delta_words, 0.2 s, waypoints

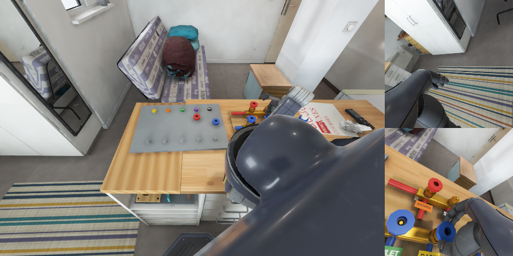R 398 523 549, 0 100 0, 28 0 96, 33, tips 15 23 124, 24 70 125, 6 71 125, -10 43 56, -22 42 51. L -509 484 -36, 0 100 0, 71 0 -71, 96, tips 15 12 123, 21 -106 124, 4 -106 125, -13 -107 122, -28 -104 102. Base. Head -45 48. Camera 1549, 0 74 67, 100 0 0

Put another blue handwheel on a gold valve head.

R right 1 down 6 close 15t502516496i499492498m499493498r500500500l501500501 L right 0 B500500500
